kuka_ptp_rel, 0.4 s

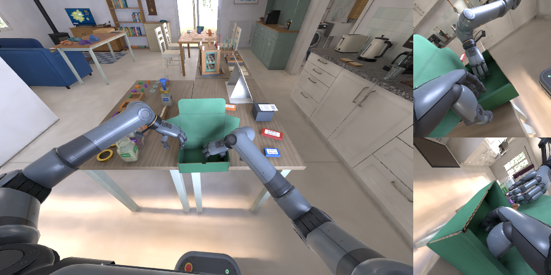R joints 28 19 -31 95 57 -73 -62, 565 -2 841, 28 8 -96, -13 99 4, 47, tips 18 18 123, 27 82 125, 6 81 124, -16 81 121. L joints 35 61 -33 108 91 -70 -37, 542 185 934, 0 2 -100, -23 97 2, 44, tips 17 -15 124, 26 -75 125, 6 -76 125, -15 -75 121. Torso joints 664. Base. Head 4 45. Camera 127 6 1421, 70 5 -71, 7 -100 0

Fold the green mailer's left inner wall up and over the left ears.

R: PTP_REL {A1 0.01, A2 -0.01, A3 0.02, A4 -0.05, A5 0.02, A6 0.00, A7 -0.03}
R: GRIP(56.6)
R: SET_thumb({thumb_x -0.6, thumb_y -3.0, thumb_z 0.1})
R: SET_index({index_x 0.3, index_y -0.7, index_z 1.1})
L: PTP_REL {A1 1.71, A2 -1.31, A3 -0.34, A4 -2.99, A5 2.28, A6 -2.90, A7 -5.35}
L: GRIP(22.6)
L: SET_thumb({thumb_x 0.5, thumb_y -7.0, thumb_z -1.1})
L: SET_index({index_x -0.6, index_y 5.2, index_z -0.4})
L: SET_middle({middle_x 0.0, middle_y 3.3, middle_z -0.5})
L: SET_ring({ring_x -0.2, ring_y 1.2, ring_z 0.0})
